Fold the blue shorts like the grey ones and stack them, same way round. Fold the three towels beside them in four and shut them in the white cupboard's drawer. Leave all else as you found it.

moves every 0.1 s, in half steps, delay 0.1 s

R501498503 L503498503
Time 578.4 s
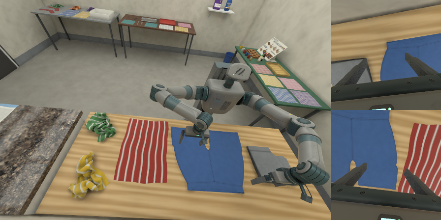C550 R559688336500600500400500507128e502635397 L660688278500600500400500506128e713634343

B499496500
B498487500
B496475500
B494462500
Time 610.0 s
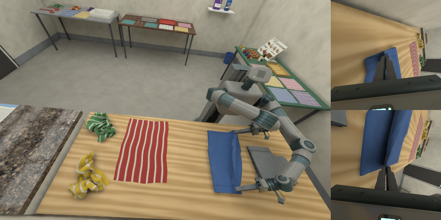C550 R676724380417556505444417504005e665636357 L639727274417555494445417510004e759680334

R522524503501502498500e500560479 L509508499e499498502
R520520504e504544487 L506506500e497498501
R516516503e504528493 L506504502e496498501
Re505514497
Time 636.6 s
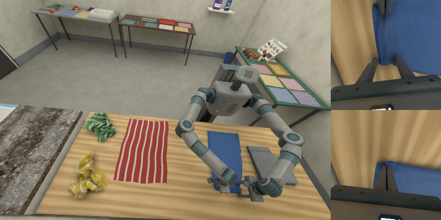C550 R613735282524597498507500600003e546664352 L648736275495600506507494600059e711656331

L501500503
L501502503
L501504503
hold
L501504503
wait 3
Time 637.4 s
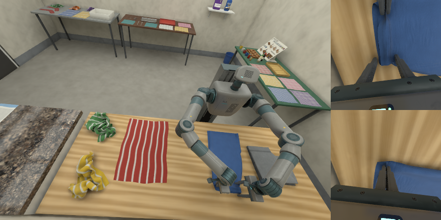C550 R613735282524597498507500600003e546664351 L648737275495600506507494600059e711656331

hold
L501506503
hold
L501504503
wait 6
L501504504500500500492
L501504509502500501500
L501504511502500501491
L502504513504500501500
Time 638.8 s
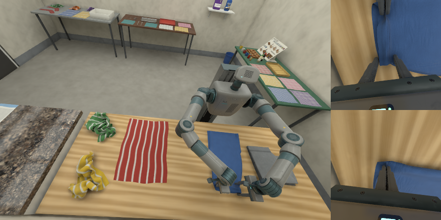C550 R613735282524597498507500600003e546664351 L648737276495600507507493600044e711657331

L501504515504500499490
L503502518
L503504516504502499490
L503504516506502500490
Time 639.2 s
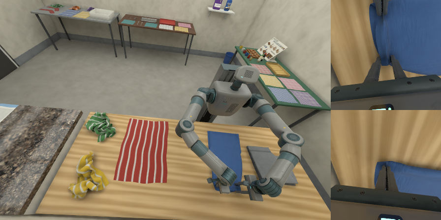C550 R613735282524597498507500600003e546664351 L648736278496599509507491599025e711657331

L503504516508500501490
L503504516511500499490
L503504518509500499492
L503504518
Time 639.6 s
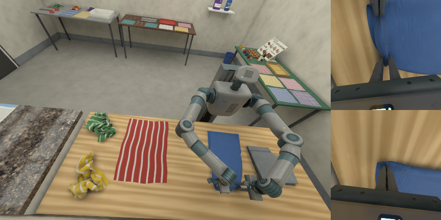C550 R613735282524597498507500600003e546664351 L648736280496599514507487599011e711657331

L503504516504500499494
L504504514502500501494
L503504509502500501495
L504504508500500500495
